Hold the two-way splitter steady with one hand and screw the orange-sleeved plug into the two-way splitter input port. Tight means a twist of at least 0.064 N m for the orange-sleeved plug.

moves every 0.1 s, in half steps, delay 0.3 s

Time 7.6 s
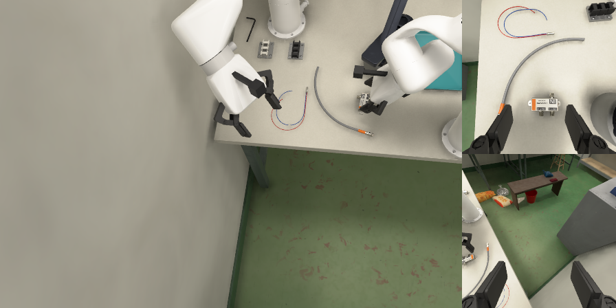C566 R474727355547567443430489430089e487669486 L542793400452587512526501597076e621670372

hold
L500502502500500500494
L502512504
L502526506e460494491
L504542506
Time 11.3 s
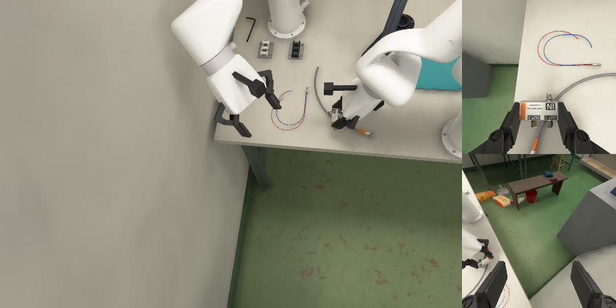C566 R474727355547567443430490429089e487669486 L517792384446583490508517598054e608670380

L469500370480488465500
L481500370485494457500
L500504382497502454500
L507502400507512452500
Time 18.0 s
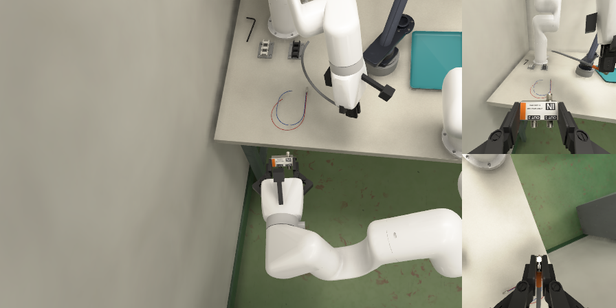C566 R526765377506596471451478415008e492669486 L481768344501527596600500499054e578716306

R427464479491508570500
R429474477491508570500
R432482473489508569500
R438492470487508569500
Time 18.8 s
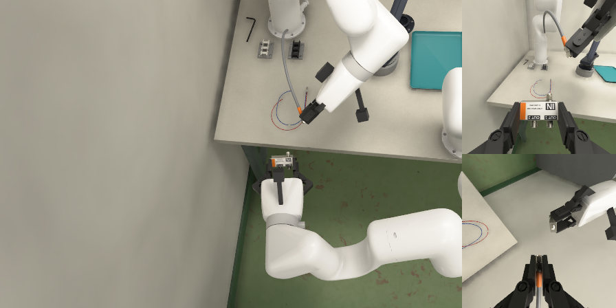C566 R498751368427559465482435426008e494670476 L481768344501527596600500499054e578716306

R479536458 L500500500
R488530467500500504500
R495526478
R497514486
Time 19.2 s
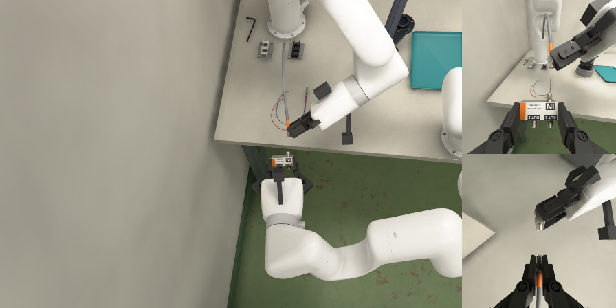C566 R490755360413535465498428431008e489675454 L481768344501527596600500499054e578716306

R499508492
R500506496
hold
R500500500
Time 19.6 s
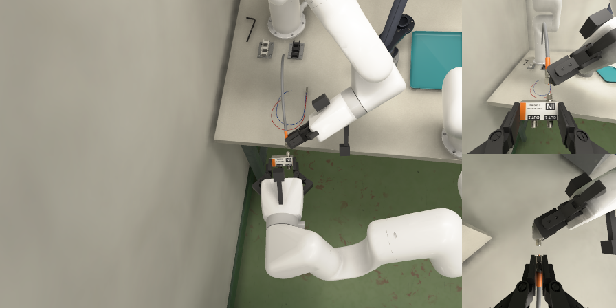C566 R488759356413534465499428431008e488678447 L481768344501527596600500499054e578716306

hold
hold
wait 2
R500502498
R502506496
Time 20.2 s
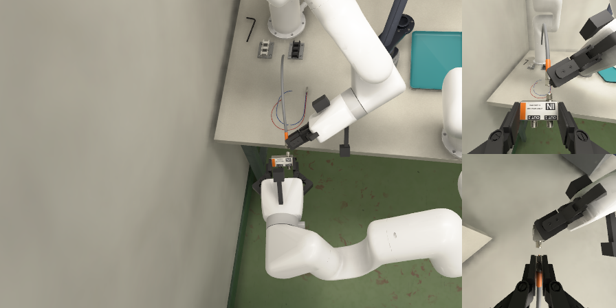C566 R489759356413535465499428431008e488679447 L481768344501527596600500499054e578716306

R502508494
R501508492
R501506492
R500506494
R502504496
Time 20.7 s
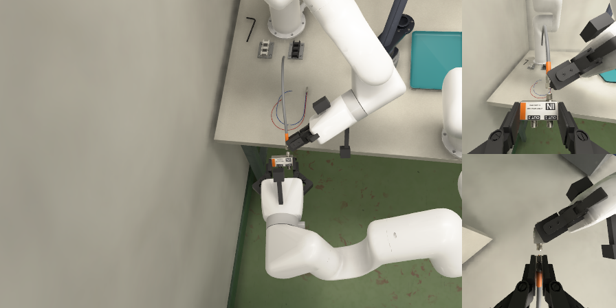C566 R489760355413534465499428430008e488679445 L481768344501527596600500499054e578716306

R500504496
R498504494
R500506494
hold
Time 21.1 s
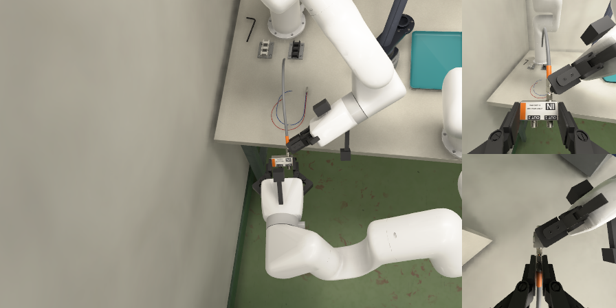C566 R489761354413534465499428430008e488680444 L481768344501527596600500499054e578716306

R500504496
hold
hold
hold
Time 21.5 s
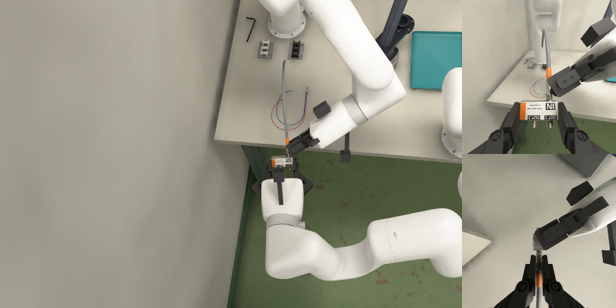C566 R489762353413534465499428431008e488681443 L481768344501528596600500499054e578716306

R500500502
R500500502500500498511
R500500502
hold
hold
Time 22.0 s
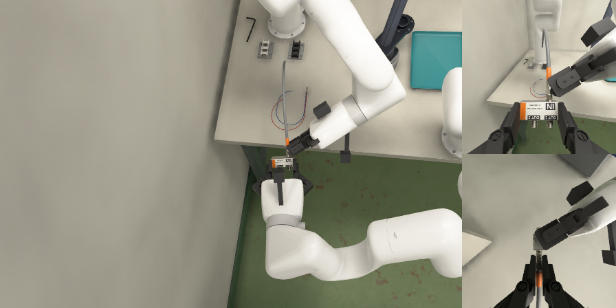C566 R489762353413534465499428431008e488681443 L481768344501528596600500499054e578716306

hold
hold
R498498500500496500500
R496498502500484500500
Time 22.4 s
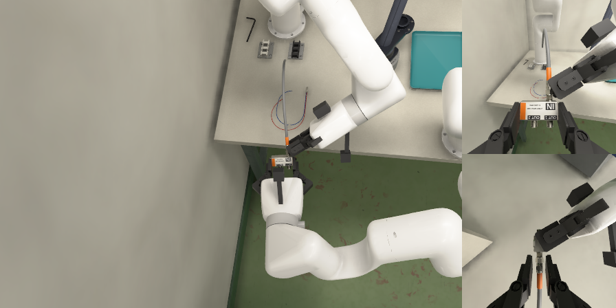C566 R489762353413535465499428430020e488681443 L481768344501527596600500499054e578716306

R494498504500468498500
R492498503504450496500
R488498501508438497500
R484500501512432497500
R488502501516432497500
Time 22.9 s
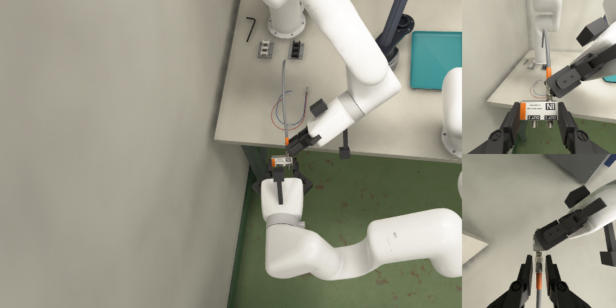C566 R488762353417535456506428431020e487678448 L481768344501527596600500499054e578716306

R488500501516440497500
R492502501516452497500
R494502500512468497500
R494500498508482499480
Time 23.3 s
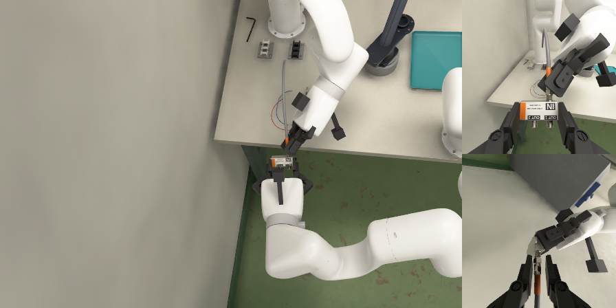C566 R486762353443540429534433434020e490670470 L481768344501527596600500499054e578716306

hold
R496498500500496500500
R500498500500498500500
hold
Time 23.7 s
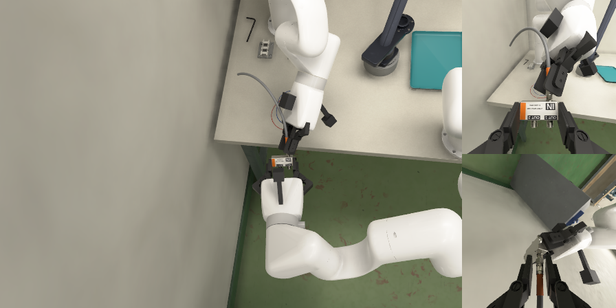C566 R485762353461547421549438439020e491669476 L481768344501527596600500499054e578716306

hold
hold
hold
R500502500500504496500
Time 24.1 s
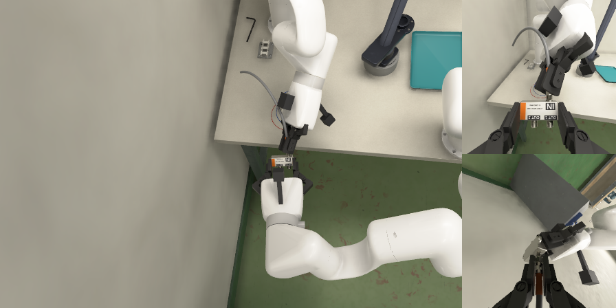C566 R485762353462548420550438439011e491669477 L481768344501527596600500499054e578716306

R500502500499520480500
R500500500499540460500
R498500500500560436500
R498502500499574422500
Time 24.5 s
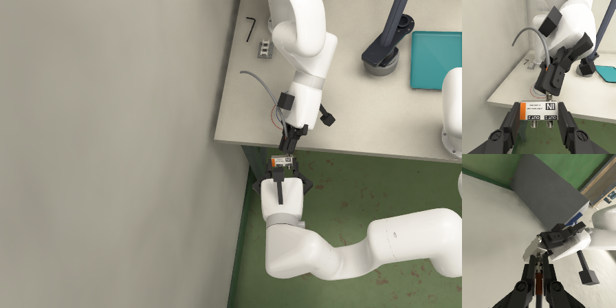C566 R485762353462548421549437439010e491669476 L481768344501527596600500499054e578716306

R498502500498582414500
R500504502496584414500
R498502502496586412500
R500502500498586414500
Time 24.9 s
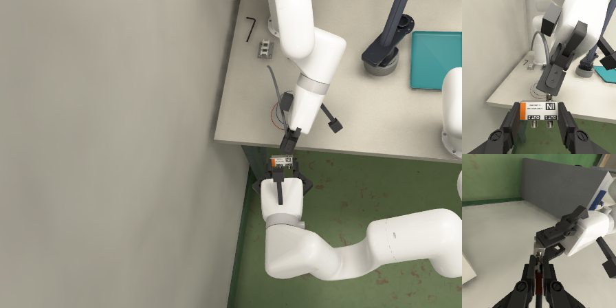C566 R485762353457564437498429430010e491669475 L481768344501527596600500499054e578716306

R500502500498584414500
R500502500498586412500
R500502500498586412500
R502500500498586414500
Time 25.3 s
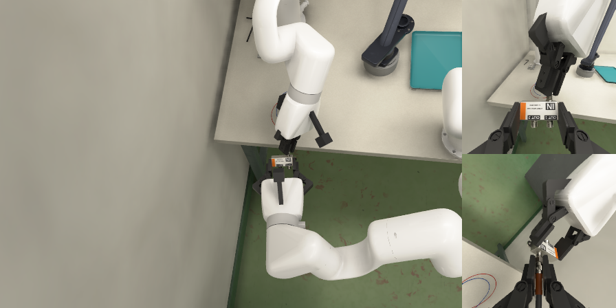C566 R485762353469584455432447449010e489670474 L481768344501527596600500499054e578716306

R502500500500586414500
R502500500500586414500
R502500500500584414500
R502500500500586414500
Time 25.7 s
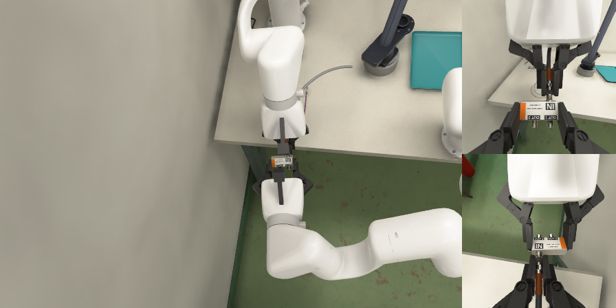C566 R485762353505593464401508508010e488670473 L481768344500528596600500500054e579716306

R502498498502586412500
R502498498502584414500
R500498500502584412500
R500500500502582416500
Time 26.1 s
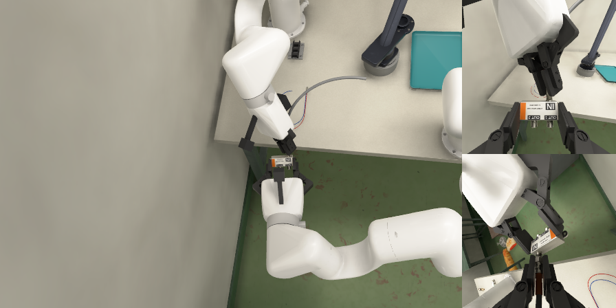C566 R485762353534580451442559556010e487670474 L481768344500528596600500500054e579715306

R500500498501566430500
R500500500501548450500
R498500500502526474500
L500500500500500500500
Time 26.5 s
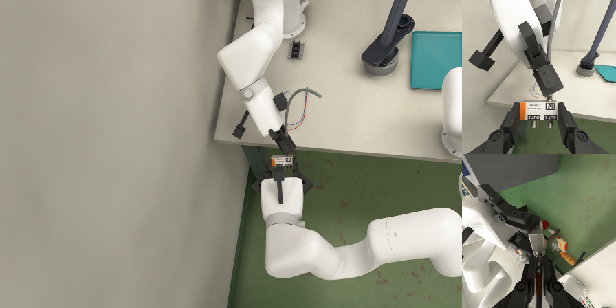C566 R485762353541556428520571567010e487669475 L481768344501528596600500499054e578716306

hold
hold
hold
R500500500500500500510
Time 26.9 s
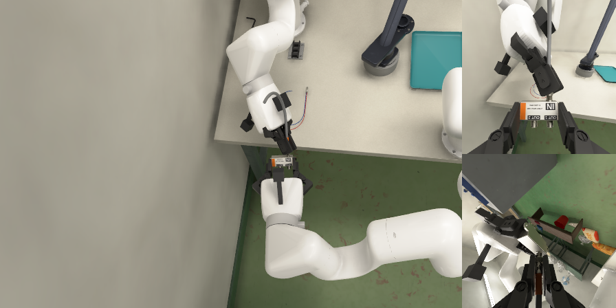C566 R486762353536548420551563559010e488669476 L481768344502527596600500499054e578716306

hold
hold
hold
hold
hold
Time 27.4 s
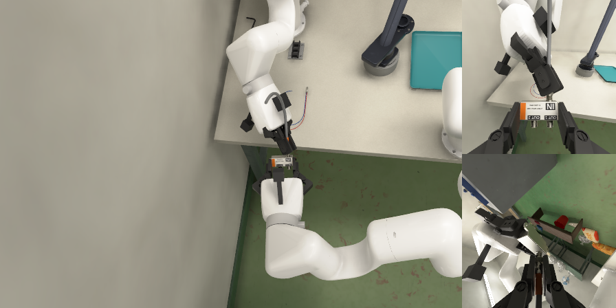C566 R485762353536548420550563559012e488669476 L481768344501528596600500499054e578716306

R500500500501490510500
R500500500502472530500
R500500498501450552500
R500502500501430570500
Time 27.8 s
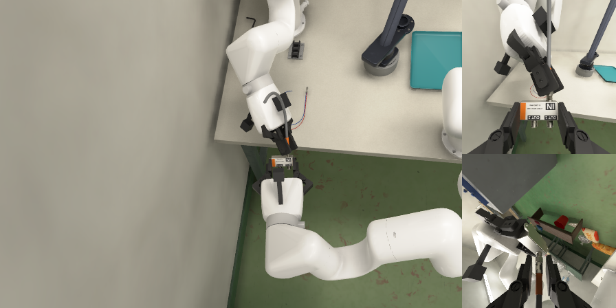C566 R485762353536548420550563560021e488669476 L481768344501528596600500499054e578716306

R500502502503420582500
R500500502502416588500
R502500500500414590500
R500502500502414588500
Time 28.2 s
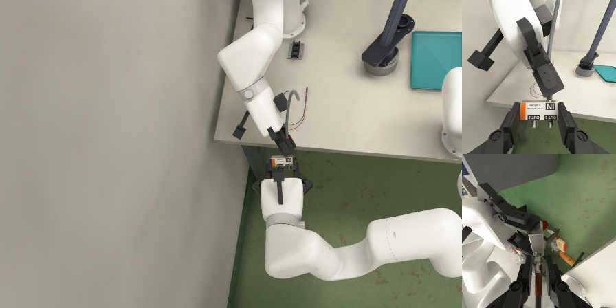C566 R485762353542563435500572569021e487669475 L481768344501528596600500498054e578716306

R500500500502416588500
R498500502502416588500
R500500502502416588500
R496500502502414588500 L500498500500498500500
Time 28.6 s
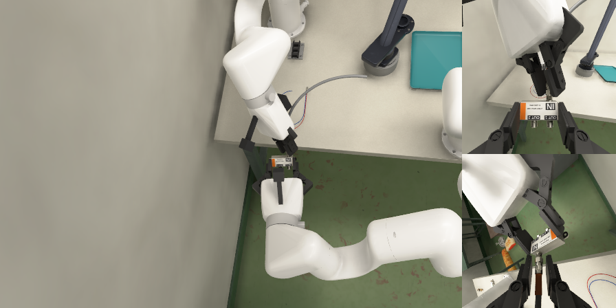C566 R485762353528586456425548546021e487670473 L481768344502528596600500498054e578716306

R500502500502414588500
R498500500500416588500
R500500500500416590500
R500500500500416588500
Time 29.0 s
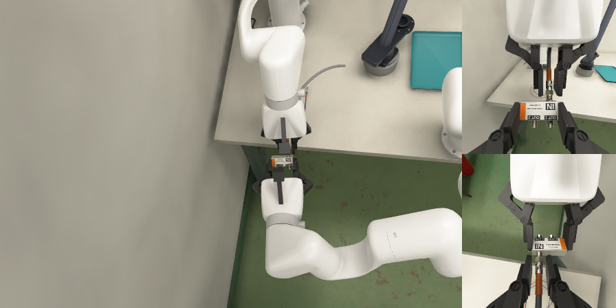C566 R485762353496593464401493493021e488670473 L481768344501528596600500499054e578716306

R498500500500416588500
R500500500500416588500 L500500500
R500498500500416588500
R500498500502416590500
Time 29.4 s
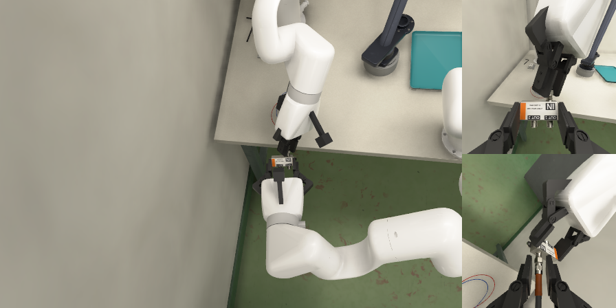C566 R485762353466581452441442444021e489670474 L481768344501528596600500499054e579716306

R498498500501426578500
R500500498500442560500
R500498498499464538479
hold
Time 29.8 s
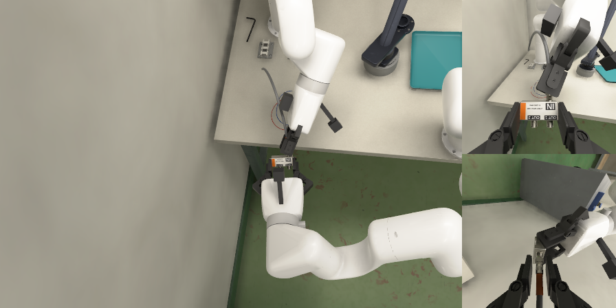C566 R485762353458557429520430432021e491669476 L481768344501528596600500499054e579716306

R500500500500496506500
hold
hold
hold
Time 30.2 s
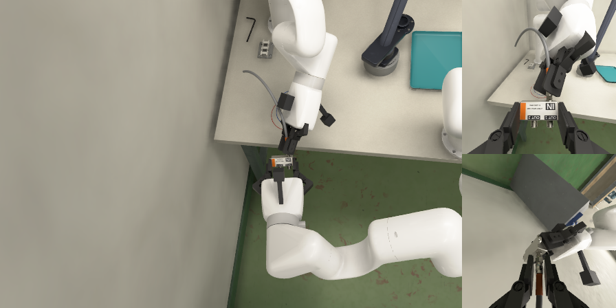C566 R485762353462548421549438439012e491669476 L481768344501528596600500499054e579716306

hold
hold
R500500500501510488500
R500500500500528470500
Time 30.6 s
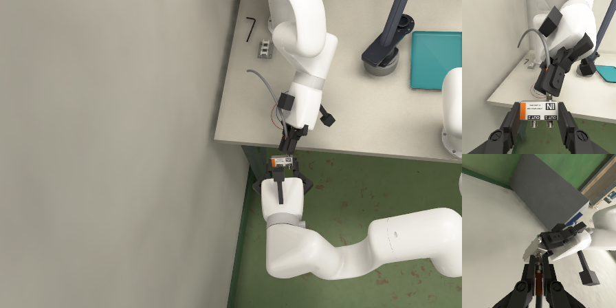C566 R485762353462547420550438439010e491669476 L481768344501528596600500499054e579716306

R498500500500550446500
R500502502499568428500
R498502502497580418500
R500502500498584414500
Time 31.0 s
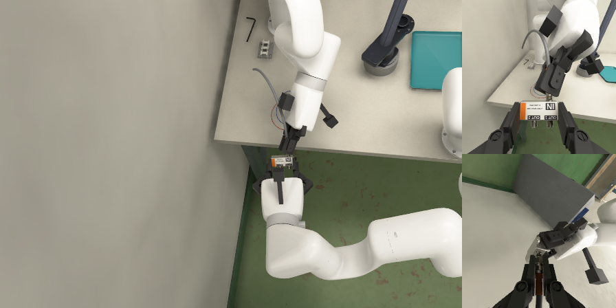C566 R485762353459553426533433434010e491669476 L481768344501527596600500499054e578716306

R500502500496584412500
R500502500496584414500
R500502500498586414500
R500500500498586412500 L500500500500502500500
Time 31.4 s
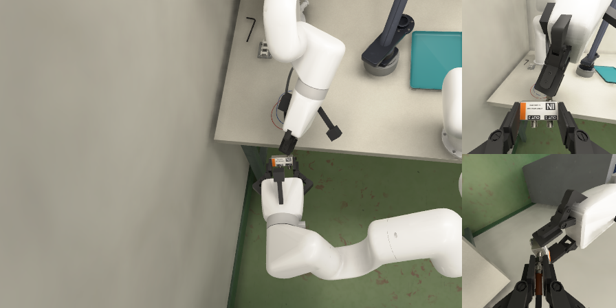C566 R485762353461576448457435437010e490669474 L481768344501527596600500499054e578716306

R500502500498584414500
R500500500498584414500
R502498500498584414500
R502498500498586414500
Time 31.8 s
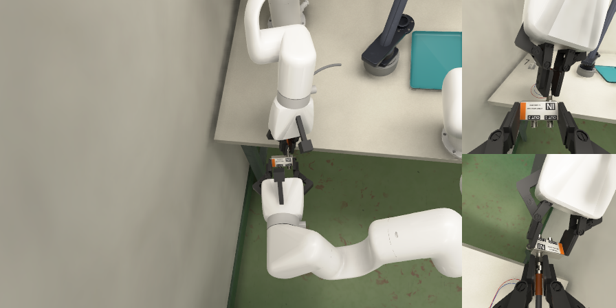C566 R485763353488592463404479480010e488670473 L481768344500528596600500500054e579716306

R502498500500586414500
R502498498502584414500
R500498498502586412500
R500498498502584414500
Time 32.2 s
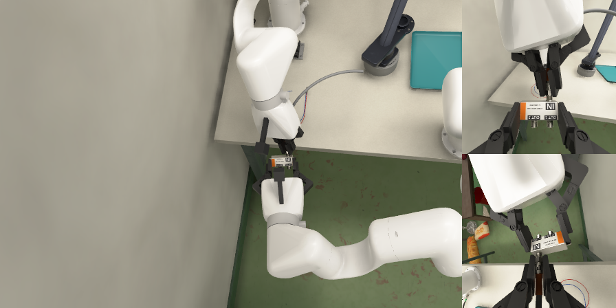C566 R485763353522589459414537535010e487670473 L481768344500528596600500500054e579715306

R500498500502584414500
R500498500502584414500
R500498500501576424500
R500500500502560440500
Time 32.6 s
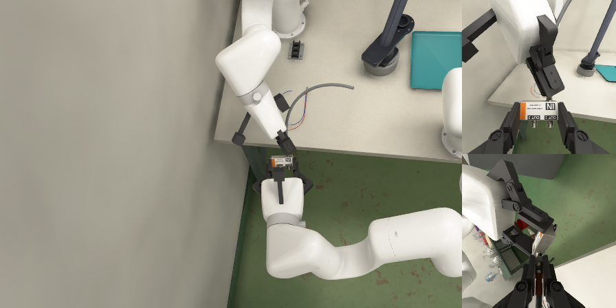C566 R486762353541569440480571568010e487669474 L481768344500528596600500500054e579715306

R498500500503536462500
R498500500501516482500
hold
hold
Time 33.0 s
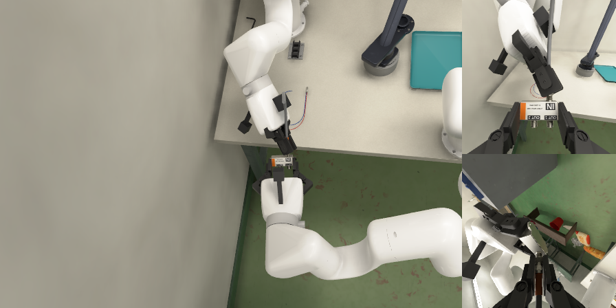C566 R486762353537549421546565561010e488669476 L481768344501528596600500499054e578716306

hold
hold
R498500500500500500510
hold
hold
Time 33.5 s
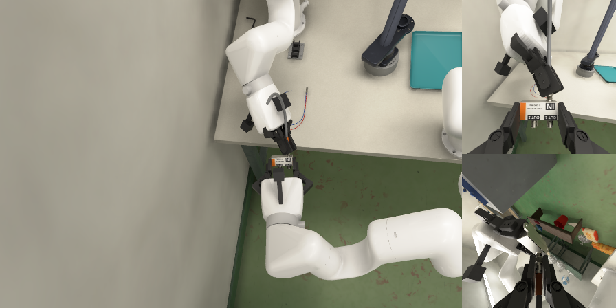C566 R486762353536548420550562560010e488669476 L481768344501527596600500499054e578716306

hold
R502502500501490510500
R502502500500472530500
R502500500501450552500
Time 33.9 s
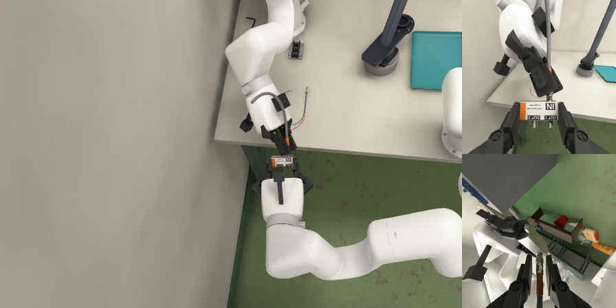C566 R485762353536548420550563560020e488669476 L481768344501527596600500499054e578716306

R500500500501432572500
R500500500502420584500
R500500500502416588500
R500502502502416588500
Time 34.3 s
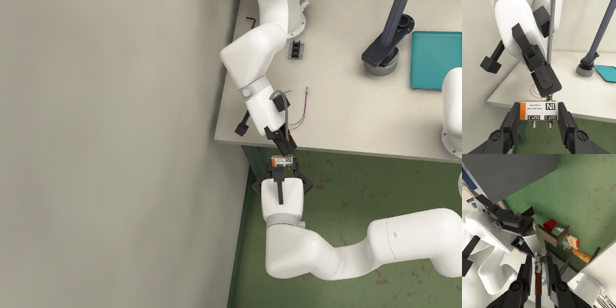C566 R486762353541557429519571568020e487669475 L481768344501527596600500499054e578716306

R500502502502416586500
R500502502502414588500
R500500500502416588500
R498500500500416588500
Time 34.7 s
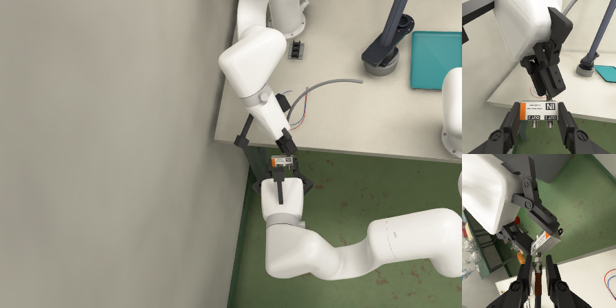C566 R485763353533581452441558556020e487670474 L481768344501527596600500499054e578716306

R498500500500416588500
R496500502502416588500
R500500500502416588500
R498500500500418588500
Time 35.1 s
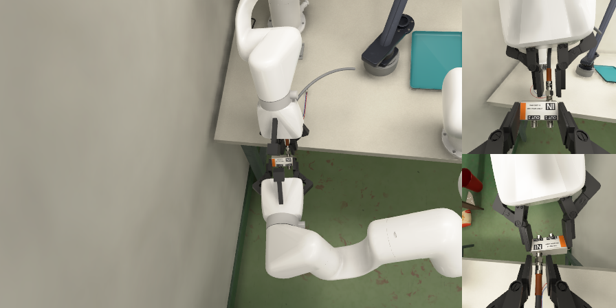C566 R485763353504593464401507507020e487670473 L481768344501528596600500499054e578716306

R500500500500416588500
R500498500500416588500
R498498500502416588500
R498498500500416590500
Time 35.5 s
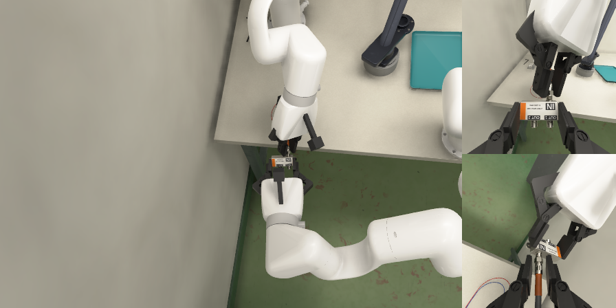C566 R485763353471585457425452454020e489670473 L481768344501528596600500499054e578716306

R500498498500416588500
R500500500501426578500
R500498500500442562500
R502498500499464538479
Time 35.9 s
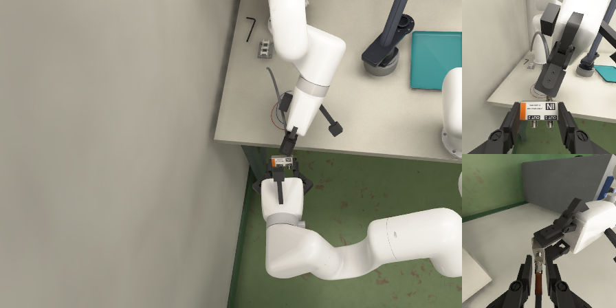C566 R485762353457563435499428431020e490669475 L481768344501528596600500499054e578716306

R500500500501482518500
hold
hold
hold
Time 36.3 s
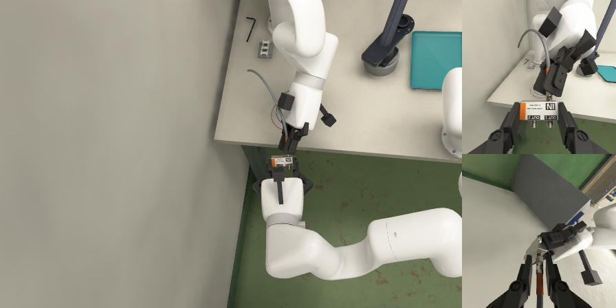C566 R485762353462548421548437439020e491669476 L481768344501528596600500499054e578716306

hold
hold
hold
R500500500499510490500
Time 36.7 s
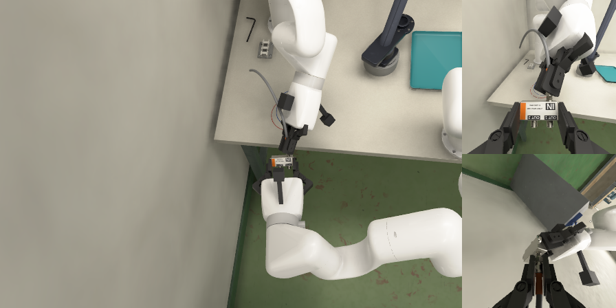C566 R485762353463548420550438439011e491669476 L481768344501528596600500499054e578716306

R500502500500530470500
R500502500499552448500
R498502500499570428500
R498502502498578416500
